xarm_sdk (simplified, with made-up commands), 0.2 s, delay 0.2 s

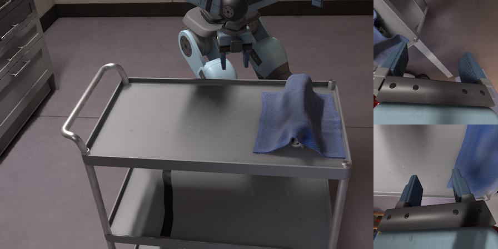R 555 -510 1034, -1 0 -100, 52 85 -1, 56. L 546 -97 1114, 0 0 -100, 0 100 0, 94. Camera 1468 -1270 1680, -69 43 -59, 58 81 -8
right.set_servo_cartesian([554.9, -509.9, 1034.3, -179.4, -0.6, 148.6])
right.set_gripper_position(506)
left.set_servo_cartesian([546.5, -96.5, 1114.4, 180.0, 0.0, -179.9])
left.set_gripper_position(850)

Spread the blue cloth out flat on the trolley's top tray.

right.set_servo_cartesian([624.9, -486.0, 977.1, -180.2, 0.0, 133.7])
left.set_servo_cartesian([546.5, -96.9, 1114.3, 180.0, 0.0, -179.9])
